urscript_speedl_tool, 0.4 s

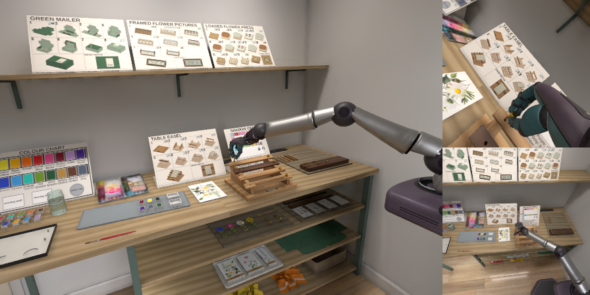R 55 406 1241, -15 94 32, -68 -33 66, 5, tips 14 36 124, 24 55 125, 6 57 125, -10 43 56, -22 42 51. Base. Camera 580, -1 27 96, 100 4 0

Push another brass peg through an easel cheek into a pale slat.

speedl(in_tool([-0.002, -0.001, -0.001, 0.00, 0.00, 0.00]), a=5)
rq_move(255)
set_thumb([-0.001, -0.008, 0.004])
set_index([0.000, 0.004, 0.001])
set_middle([0.001, 0.002, 0.001])
set_ring([0.000, 0.000, 0.000])
set_little([0.000, 0.000, 0.000])
set_base([0.000, 0.000, 0.000])
